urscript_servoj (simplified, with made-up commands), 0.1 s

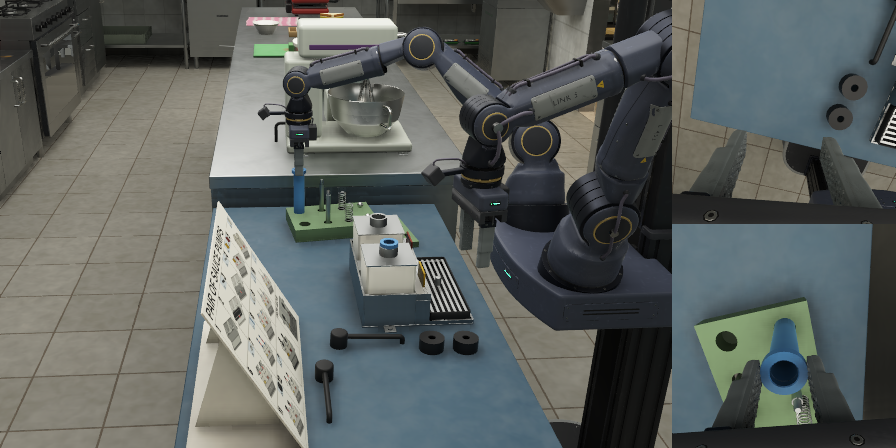R joints 13 49 -4 53 -17 73 -12, 603 -390 156, 0 0 -100, 1 -100 0, 35. L joints -1 -2 -14 108 -22 71 3, 341 352 271, 0 0 -100, 17 -98 0, 58. Torso joints 528. Base. Camera 668 1473 820, -8 -91 -40, -100 8 1
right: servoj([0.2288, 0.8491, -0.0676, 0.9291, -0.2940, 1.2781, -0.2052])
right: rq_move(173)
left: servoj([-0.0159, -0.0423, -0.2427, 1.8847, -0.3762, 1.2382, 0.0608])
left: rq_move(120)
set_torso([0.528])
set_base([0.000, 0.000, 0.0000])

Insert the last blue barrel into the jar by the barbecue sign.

right: servoj([0.2126, 0.8234, -0.0671, 0.8931, -0.2922, 1.3419, -0.2087])
right: rq_move(201)
set_base([0.000, 0.000, 0.0003])
